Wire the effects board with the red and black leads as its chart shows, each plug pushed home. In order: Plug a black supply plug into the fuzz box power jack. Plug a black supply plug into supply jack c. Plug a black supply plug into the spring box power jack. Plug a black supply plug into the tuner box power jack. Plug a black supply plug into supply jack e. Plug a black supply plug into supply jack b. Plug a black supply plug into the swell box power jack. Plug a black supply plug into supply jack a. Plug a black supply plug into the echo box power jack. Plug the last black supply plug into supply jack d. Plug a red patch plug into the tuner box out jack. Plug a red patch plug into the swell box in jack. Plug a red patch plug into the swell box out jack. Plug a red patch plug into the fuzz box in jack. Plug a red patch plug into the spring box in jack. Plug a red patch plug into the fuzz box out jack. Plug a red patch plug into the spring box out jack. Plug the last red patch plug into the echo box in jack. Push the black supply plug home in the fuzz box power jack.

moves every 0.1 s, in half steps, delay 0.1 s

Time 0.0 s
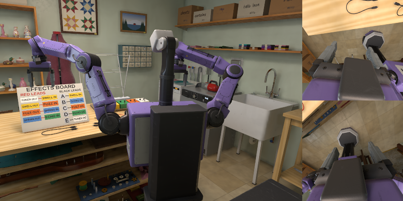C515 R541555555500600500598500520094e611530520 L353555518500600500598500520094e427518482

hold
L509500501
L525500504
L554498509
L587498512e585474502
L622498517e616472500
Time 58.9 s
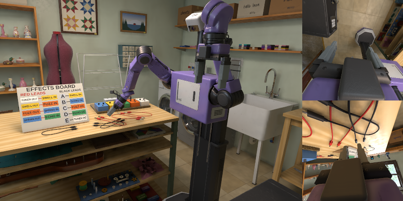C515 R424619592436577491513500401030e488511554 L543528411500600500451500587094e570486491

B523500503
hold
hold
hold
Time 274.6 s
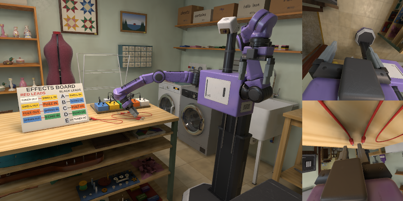C515 R478628614567572482526500597031e516550622 L599528443500600500451500587094e624485522

R509528497
R506518498
R502510499
hold
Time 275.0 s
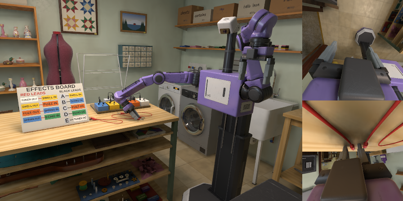C515 R480633614567572481527500596031e516553621 L599528443500600500451500587094e624485522

hold
hold
R500502500500500500469
hold
hold
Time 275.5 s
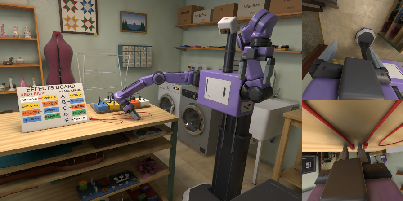C515 R480633614567572481527500596024e516553621 L599528443500600500451500587094e624485522

hold
R499500498
R499492498
R499480498
R499454496501500502500e502452495
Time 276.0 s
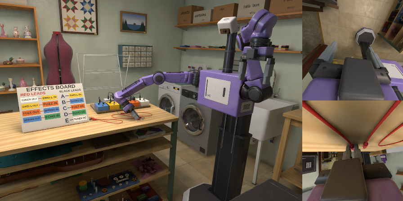C515 R480633614567572481527500596012e516553621 L599528443500600500451500587094e624485522

R496428495502498506500e505428490
R488398489504496511500e512404485
R480378484506494517500e521392482
R472360474507492525500e530382477
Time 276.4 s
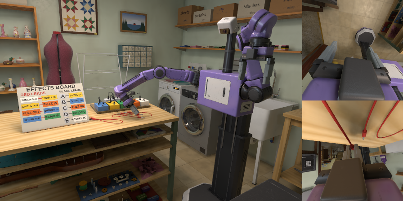C515 R478620613564575483526500597012e517542620 L599528443500600500451500587094e624485522

R466352469509490531500
R461346467509490533500
R458346466508490535500
R458346466508490535500
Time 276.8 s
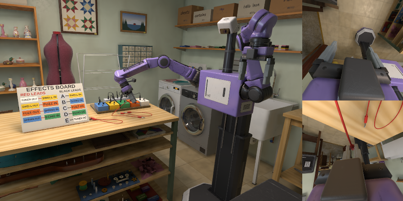C515 R472595607550586490520500598012e523522616 L599528443500600500451500587094e624485522

R458346464507488538500
R458344466507488538500
R458346466506490536500
R462360477506494536500
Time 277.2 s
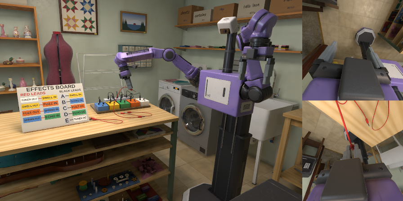C515 R465569601530595495514500599012e531510613 L599528443500600500451500587094e624485522

R468382492506498536500
R479424526506508536500
R494466561506516536500e570434499
R509514600509526537500
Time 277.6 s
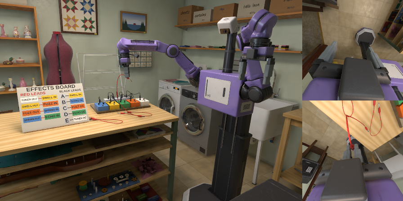C515 R460550601509600499514500599012e537503611 L599528443500600500451500587094e624485522

R520544631509534537500
R528562647512538536500
R530570653514540535500
R530572653516540535500
